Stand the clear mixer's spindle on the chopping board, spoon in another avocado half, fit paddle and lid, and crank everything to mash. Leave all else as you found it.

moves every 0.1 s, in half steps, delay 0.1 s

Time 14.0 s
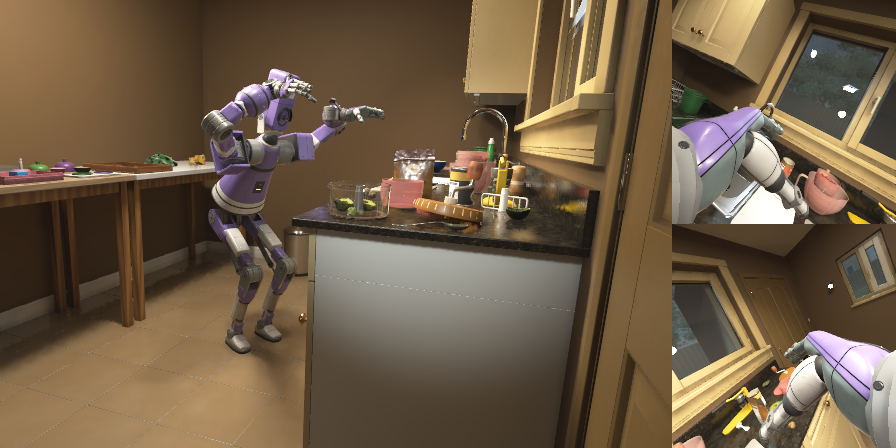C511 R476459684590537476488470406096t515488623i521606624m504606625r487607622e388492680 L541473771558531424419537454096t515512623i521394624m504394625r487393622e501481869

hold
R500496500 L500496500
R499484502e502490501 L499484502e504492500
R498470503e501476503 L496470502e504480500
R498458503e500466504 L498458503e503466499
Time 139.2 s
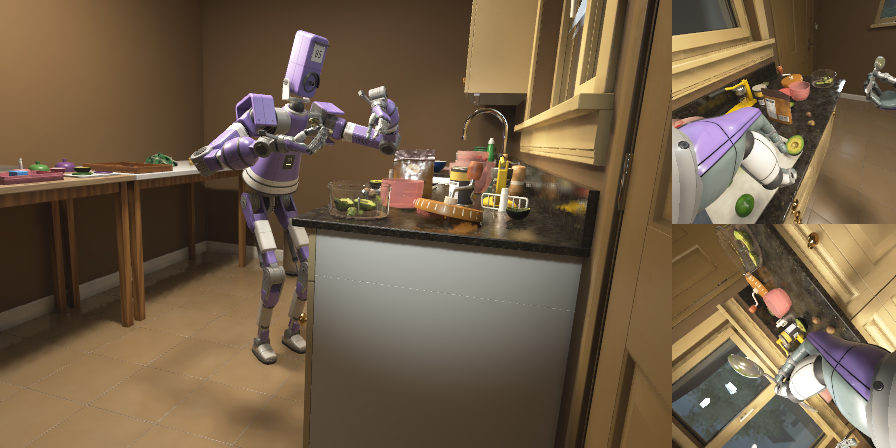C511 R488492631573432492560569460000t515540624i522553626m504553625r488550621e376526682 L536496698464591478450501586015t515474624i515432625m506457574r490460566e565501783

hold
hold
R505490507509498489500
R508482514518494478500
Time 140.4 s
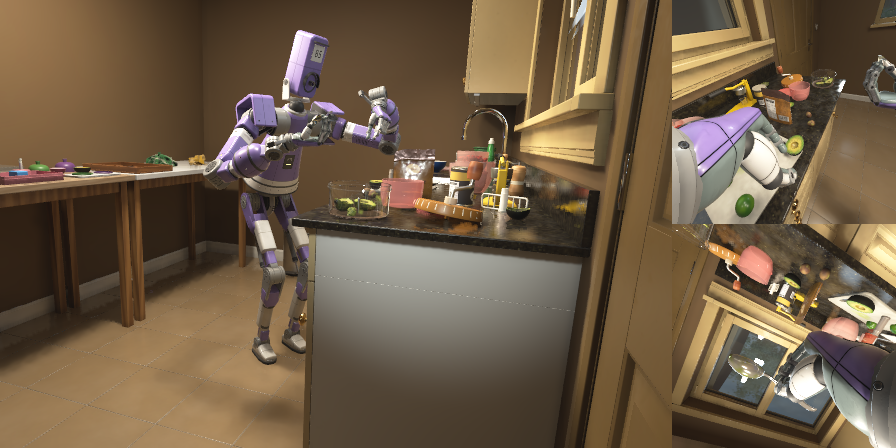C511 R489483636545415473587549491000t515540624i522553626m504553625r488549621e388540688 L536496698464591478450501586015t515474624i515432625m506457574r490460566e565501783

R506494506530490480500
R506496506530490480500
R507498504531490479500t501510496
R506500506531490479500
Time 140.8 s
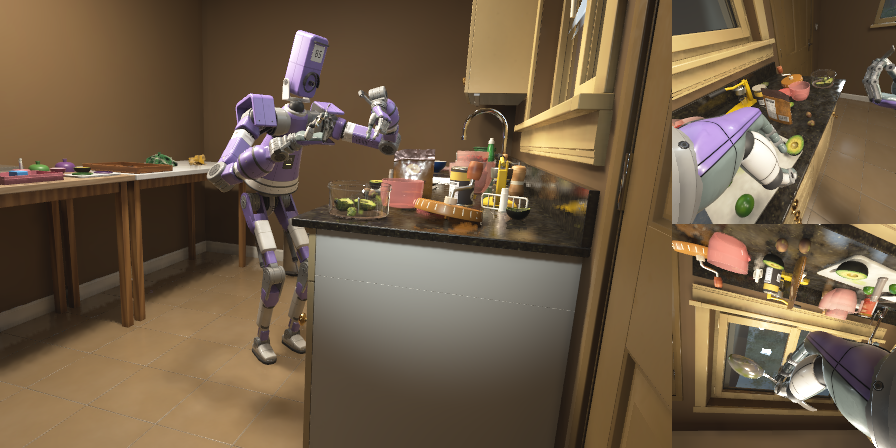C511 R490482637535416458593535507000t515540624i522553626m504553625r488549621e390541688 L536495698464591478450501586015t515474624i515432625m506457574r490460566e565501783

R506502506531490479500
R507504504531490479500
R507504504530490480500
R507506504529490482500
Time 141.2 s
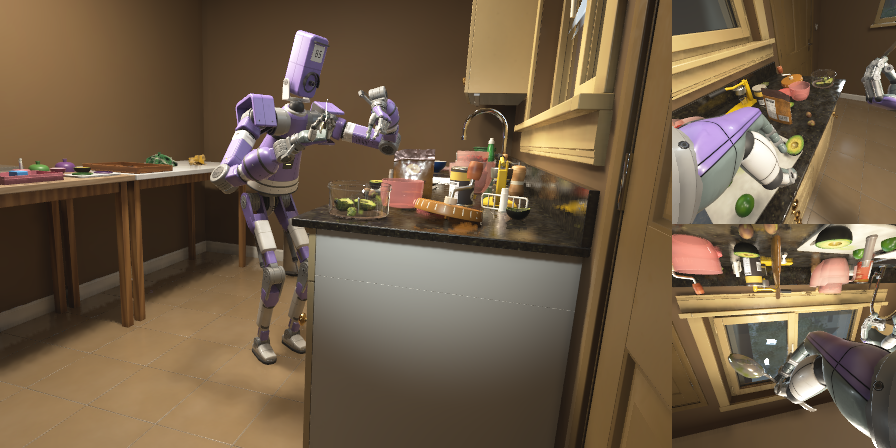C511 R491482638527422444596520518000t516540624i522553626m504553625r488549621e393544690 L536496698464591478450501586015t515474624i515432625m506457574r490460566e565501783

R507506504529490482500
R507508504532490481500 L499502497t500501500
R507510504531492483500 L498510487501506498500
R507512504531492483500 L495520476500514496500
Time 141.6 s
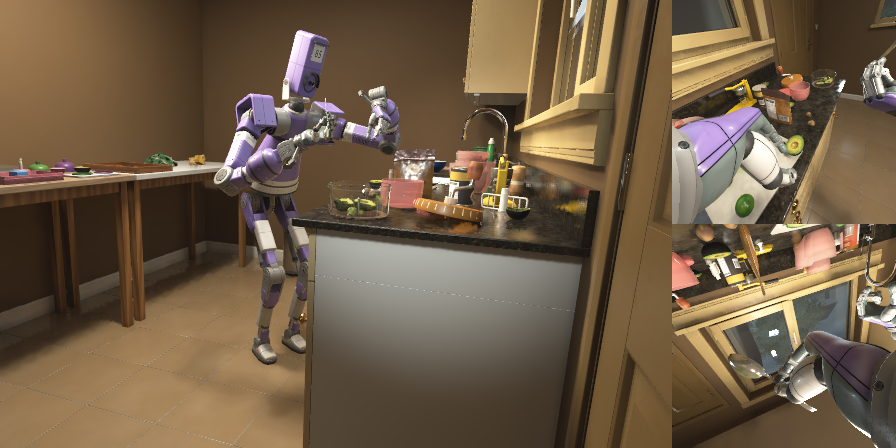C511 R492484638521434427596499528000t516540624i522553626m504553625r488549621e396546691 L536496698464591478450501586016t515475624i515432625m506457574r490460566e565502782

R510514503533492482500 L493530464501520494500
R509516505534492481500 L493538457502524492500
R510516506532492481500 L494538455501526491500
R510518506533492482500 L494540455501528491500
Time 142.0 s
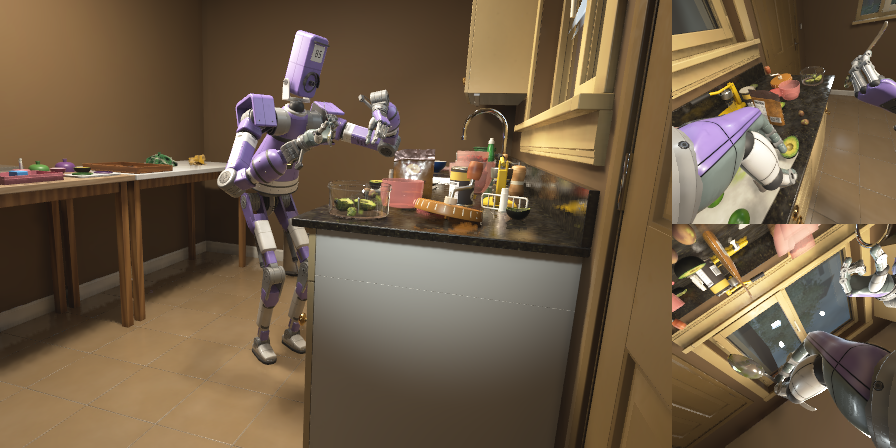C511 R494487638518451415593480531000t516540624i522553626m504553625r488549621e399548693 L535501692465592484462501592016t515475624i515432625m506457574r490460566e564504778

R509518508532492484500 L492538454501526491500
R508522510532492484500 L491538453501526491500
R510524511533494482500 L492538454501526491500
R510524511535494483500 L492538454501526491500
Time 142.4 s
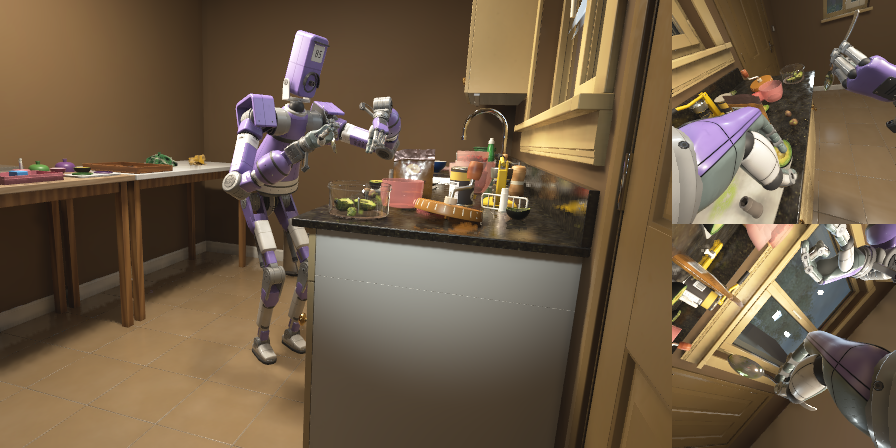C511 R496492640518470406587461529000t516540624i522553626m504553625r488549621e403551697 L534510682469595492481502598016t515475624i515432625m506457574r490460566e561507770

R512526512534494485500 L492540454501526491500
R511528513534494485500 L492540454501526491500
R510528515533496487500 L491538456501524491500
R510528515532496489500 L493536457501524491500
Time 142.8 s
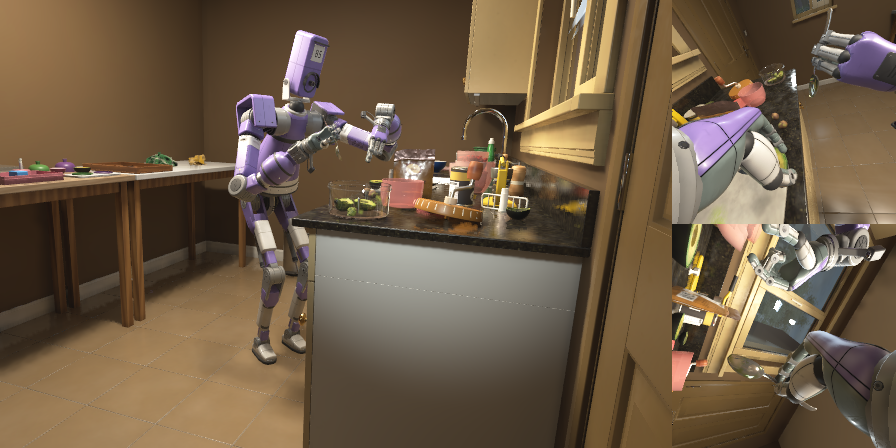C511 R498499642520492402581445521000t516540624i522552626m504553625r488549621e408554702 L532518673474596499500502600016t515475624i515432625m506457574r490460566e557508762

R511532518533498487500e519510527 L493532461501522491500
R508532518533498487500e520510530 L494524471501516494500
R505520512521498492500 L496512486499508497500
R501508505
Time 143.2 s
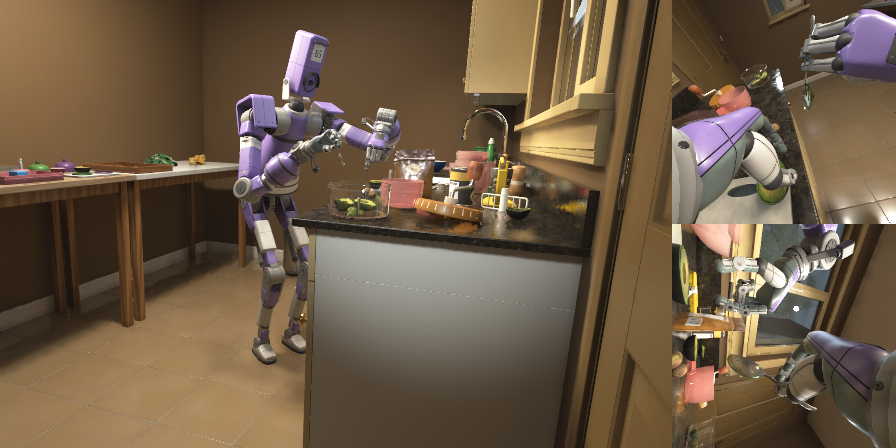C511 R500506645522513403575434508000t516540624i522552626m504553625r488549621e412556708 L531524665479598503515500599016t515475624i515432625m506457574r490460566e553508755

hold
hold
L500518500501500498500
L500534500500500496500
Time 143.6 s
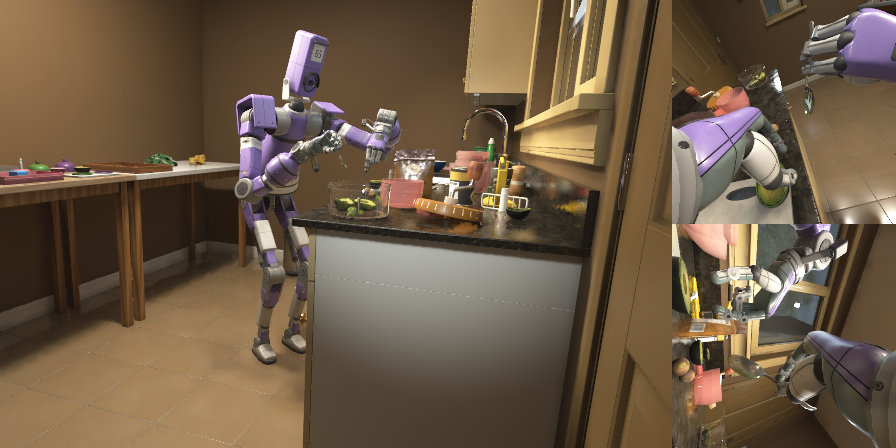C511 R501507646523516404574433507000t516540624i522552626m504553625r488549621e413557709 L531525665479598503516501599016t515475624i515432625m506457574r490460566e553508754

L500548500
L502548501499502495500
Rt501509497m500499499r500498499 L507534500
L513514498
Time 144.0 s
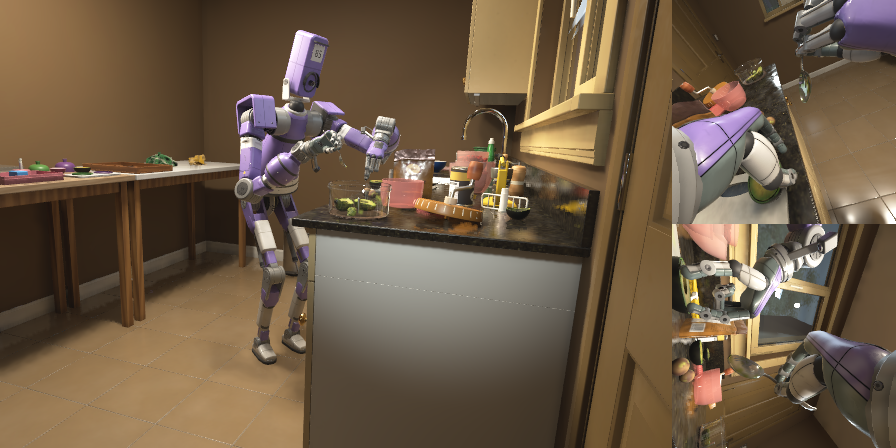C511 R501507646523516404574433507000t516540624i522552626m504553625r488549621e413557709 L531534665482598503517500599016t515475624i515432625m506457574r490460566e552512756

L515504497500492500500
L514500496500482500500
L511500497500478500500
L512500500500476500500
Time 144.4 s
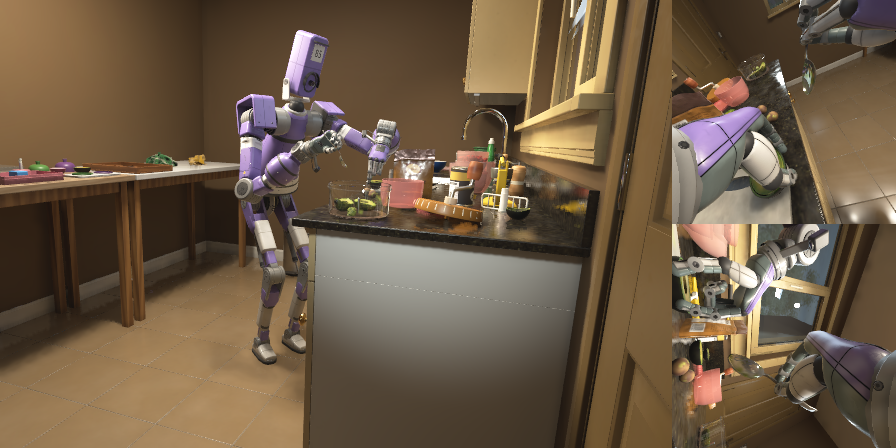C511 R501507646523516404574433507000t516540624i522552626m504553625r487549620e413557709 L534536664483598502512500599016t515475624i515432625m506457574r490460566e552513757

L513500501500476500500
L513500501500478500500
L513500501500478500500
L512500503500476500500
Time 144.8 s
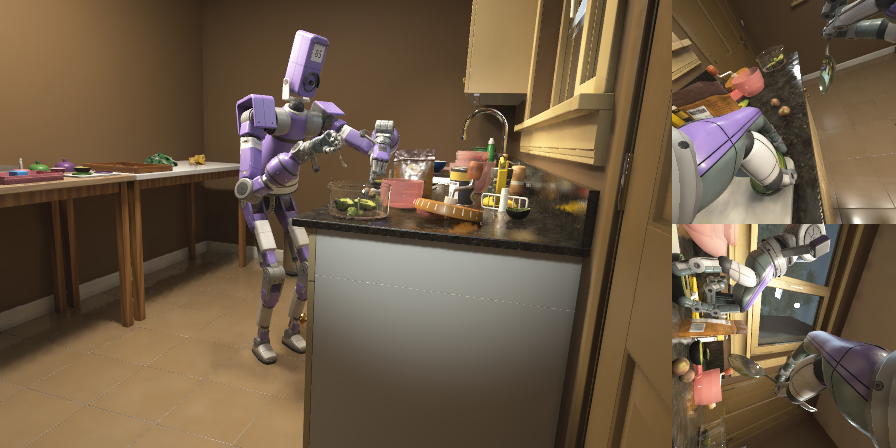C511 R501507646523516404574433507000t516540624i522552626m504553625r487549620e413557709 L537536664483598499495500600016t515475624i515432625m506457574r490460566e553513758

L514500504500476500500
L514500504500478500500
L516500505498482499500
L515500506498486499500
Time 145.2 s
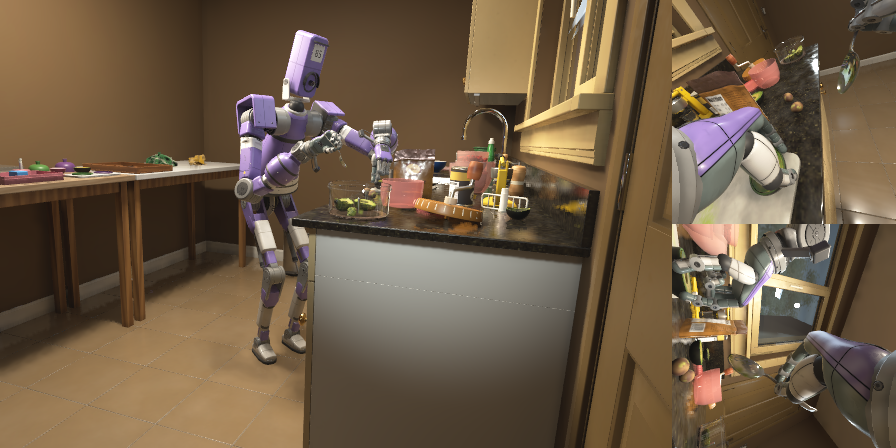C511 R501507646523516404574433507000t516540624i522552626m504553625r487549620e413557709 L539536664483598496480500598016t515475624i515432625m506457574r490460566e553514760

L513500510500492500500e508494510
L511500509
L507500508
L501498505
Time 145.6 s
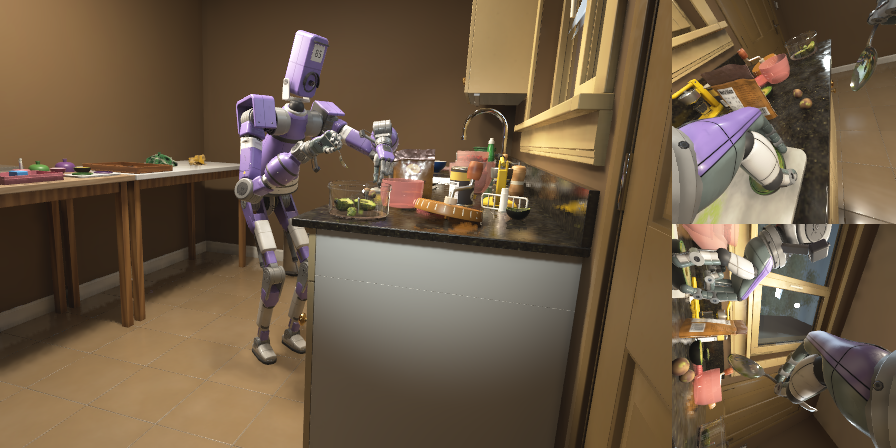C511 R501507646523516404574433507000t516540624i522552626m504553625r487549620e413557709 L542536666483598495472500596016t515475624i515432625m506457574r490460566e554514762

L495486501
L494474499
L506464501500500504500
L524464507499500509500
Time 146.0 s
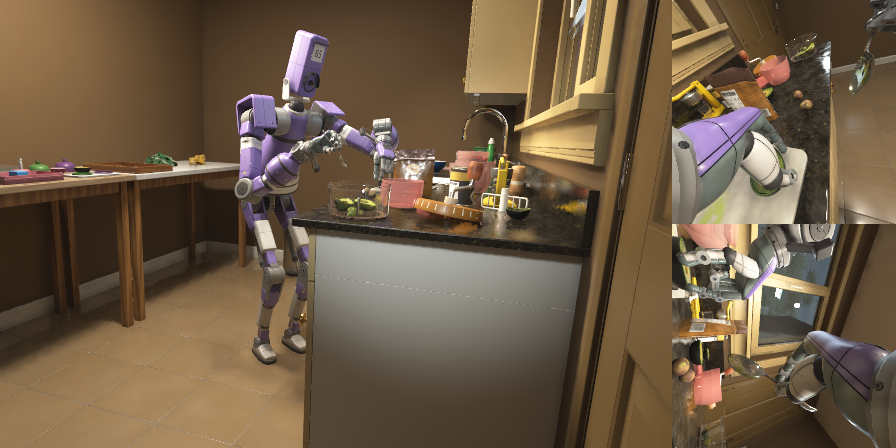C511 R501507646523516404574433507000t516540624i522552626m504553625r487549620e413557709 L542534667483598494472501596016t515475624i515432625m506457574r490460566e555513762

L544474512496500514500
L558490515495500520500
L567502516493500524500
L567502516493500524500
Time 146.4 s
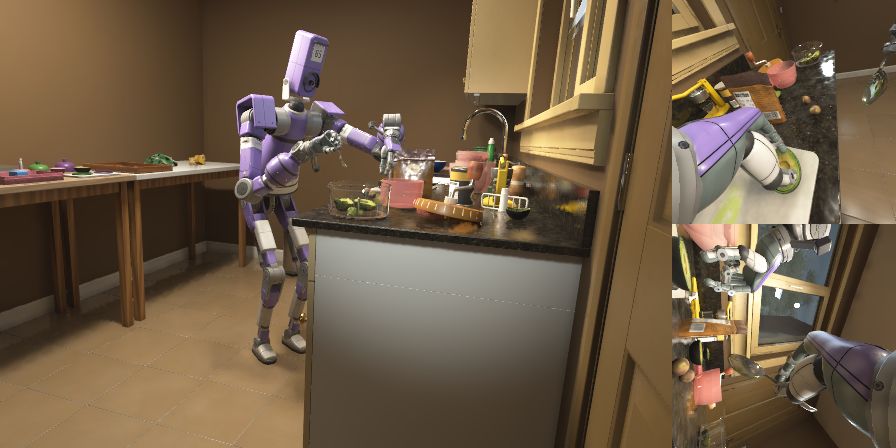C511 R501507646523516404574433507000t516540624i522552626m504553625r487549620e413557709 L549528669474596493472500596016t515475624i515432625m506457574r490460566e557511764

L556502514495500520500
L542502511496500514500
L523500504
L508500502
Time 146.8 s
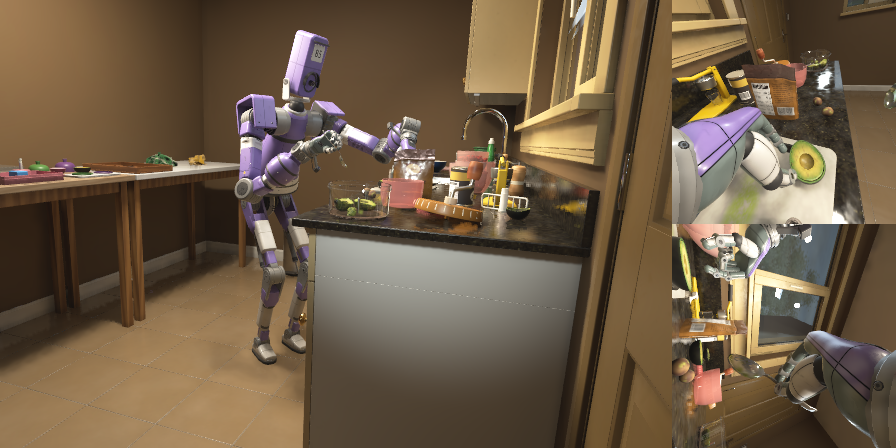C511 R501507646523516404574433507000t516540624i522552626m504553625r487549620e413557709 L560528671460591489472499596016t515475624i515432625m506457574r490460566e558511768

L500498500500500500500
hold
hold
Re484486468
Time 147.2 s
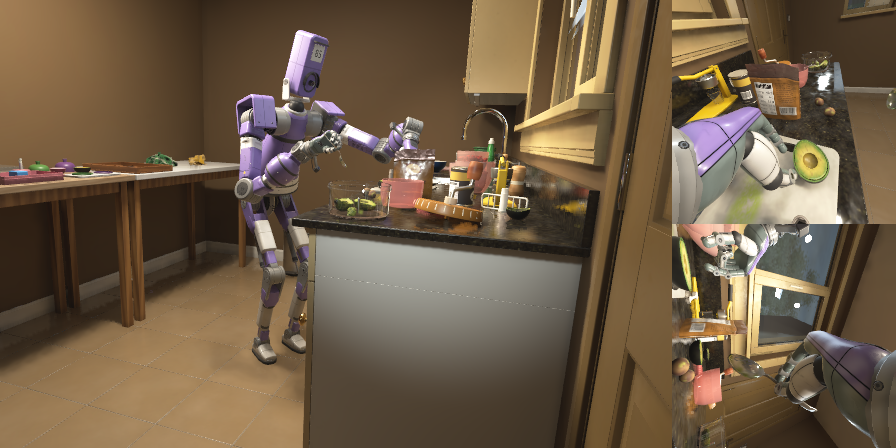C511 R501507646523516404574433507000t516540624i522552626m504553625r487549620e413557709 L561528672459591489472499596016t515475624i515432625m506457574r490460566e558511768

Re466470436
Re458456418
R501500498e461448417
Rt499509497i499492496m499500500r501498499e466442420
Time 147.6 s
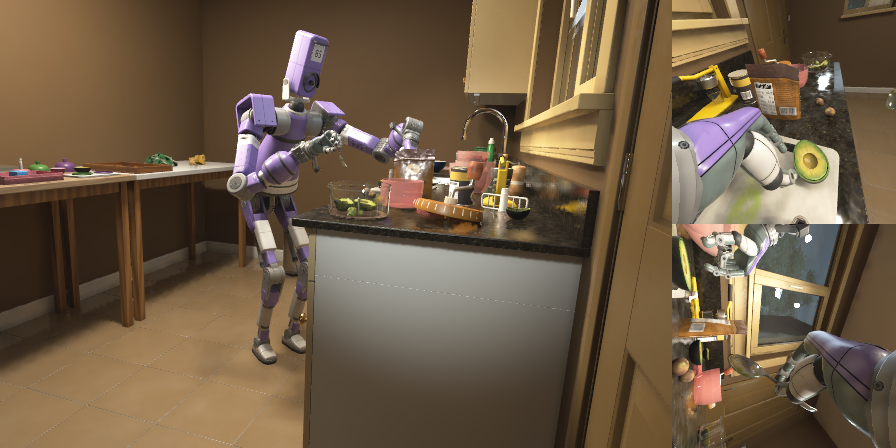C511 R501507646523516404574433507000t516540624i522552626m504553625r487549620e407552699 L561528671459591489472499596016t515475624i515432625m506457574r490460566e558511768

Re471436423
R500500500502500501500e478432427 L500502500
Re484430433
Re488428437
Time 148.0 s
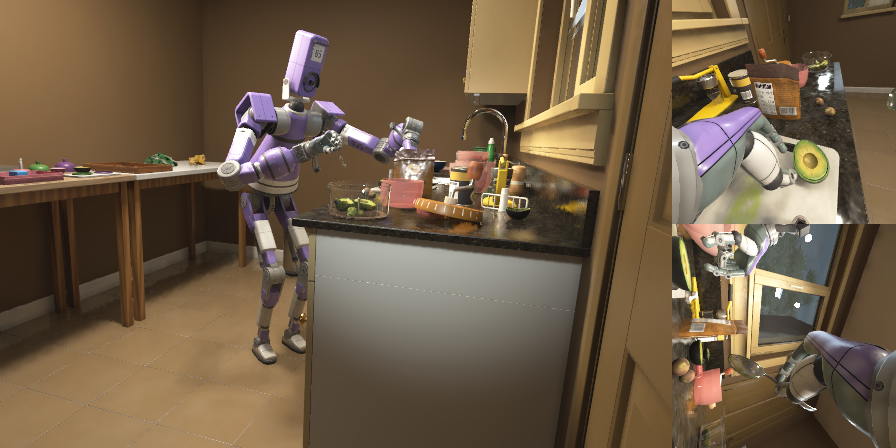C511 R501507646523516404574433506000t515539624i521552625m503553625r488549620e401539683 L561528671459591489472499596016t515475624i515432625m506457574r490460566e558511768

Re492426442
Re498430452
Re499454469
R500500500
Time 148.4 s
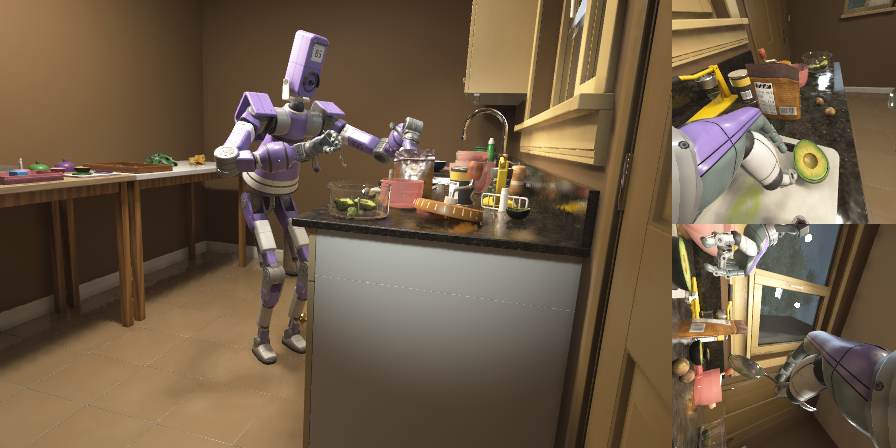C511 R501507646523516404574433506000t515539624i521552625m503553625r488549620e399524671 L561528671459591489472499596016t515475624i515432625m506457574r490460566e558511768

hold
hold
hold
R512506503495502497500
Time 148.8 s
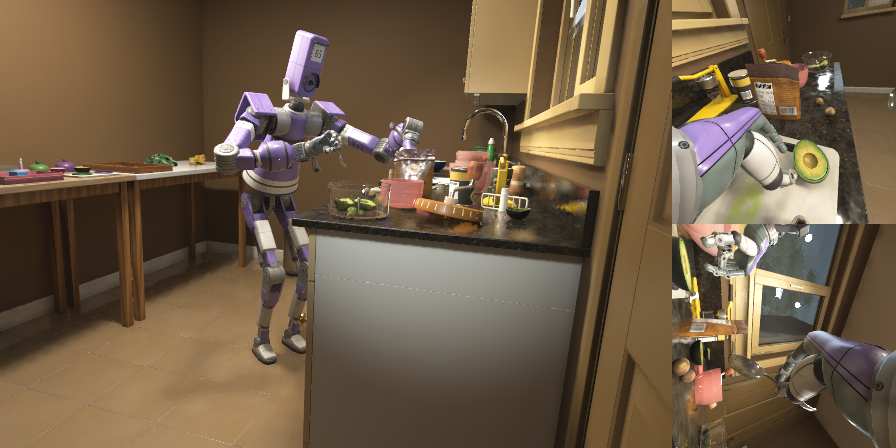C511 R501507646523516404574433506000t515539624i521552625m503553625r488549620e399522669 L561528671459591489472499596016t515475624i515432625m506457574r490460566e558511768

R530516504490504494500
R548524505485506489500
R557528505480506486500e563536518
R560532507478506487500e570534522
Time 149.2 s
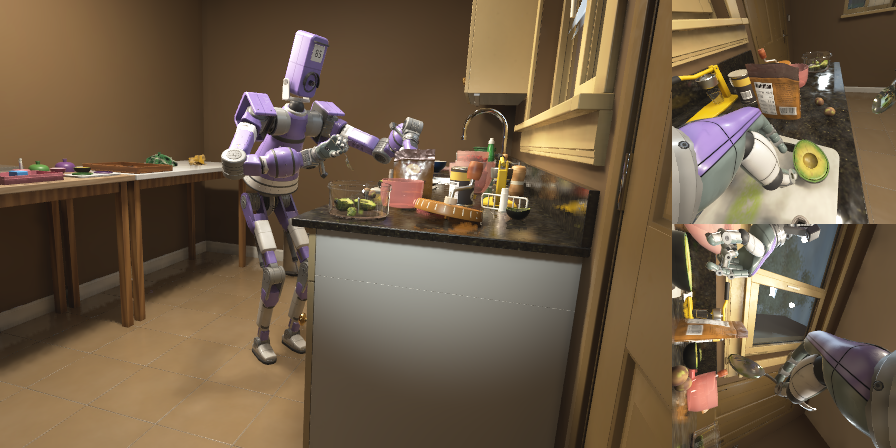C511 R508510646520508402571430509000t515539624i521552625m503553625r488549620e405527671 L561528671459591489472499596016t515475624i515432625m506457574r490460566e558511768

R562532509478508487500e574530524
R562532509479508488500e575526525
R562532509478506487500
R552534510483506490500
